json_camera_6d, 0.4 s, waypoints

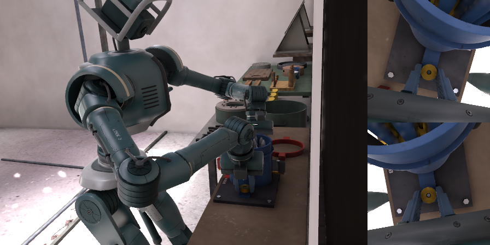R 174 183 1045, 18 78 60, 96 0 -29, 29. L 243 114 1242, -2 100 -3, -96 -1 28, 29. Base. Camera 540, -8 -95 -30
{"right": {"position": [0.174, 0.183, 1.045], "rotation": [0.224, -0.624, 0.749, 0.958, 0.000, -0.287], "gripper": 0.029}, "left": {"position": [0.243, 0.114, 1.242], "rotation": [-0.278, -0.033, -0.960, -0.961, -0.007, 0.278], "gripper": 0.029}, "base": [0.000, 0.000, 0.000]}

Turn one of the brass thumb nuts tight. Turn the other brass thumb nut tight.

{"right": {"position": [0.172, 0.183, 1.045], "rotation": [0.799, -0.530, 0.284, 0.460, 0.236, -0.856], "gripper": 0.023}, "left": {"position": [0.244, 0.116, 1.241], "rotation": [-0.860, -0.123, -0.496, -0.460, -0.237, 0.856], "gripper": 0.023}, "base": [0.000, 0.000, 0.000]}
